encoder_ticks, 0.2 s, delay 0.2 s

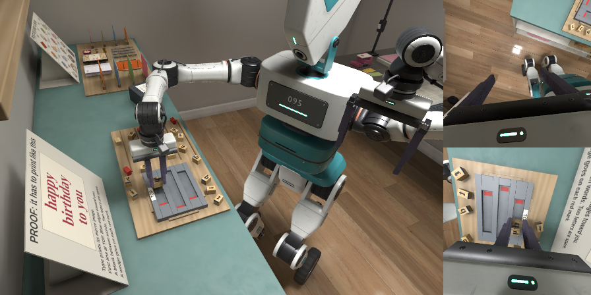R joints 91 42 -85 86 -89 96 -19, 522 -239 78, 0 0 -100, 90 -44 0, 29. L joints 150 58 -100 112 -43 115 -118, 281 265 335, 0 0 -100, 0 -100 0, 128. Torso joints 276. Base. Camera 928 331 779, -61 -48 -63, -64 76 5
3087,2523,1078,3026,1030,3137,1828,29,3757,2709,910,3324,1559,3352,705,128,276,0,0,2048

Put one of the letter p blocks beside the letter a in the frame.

3079,2524,1075,3029,1024,3127,1828,1,3756,2709,910,3324,1559,3352,705,128,276,0,0,2048
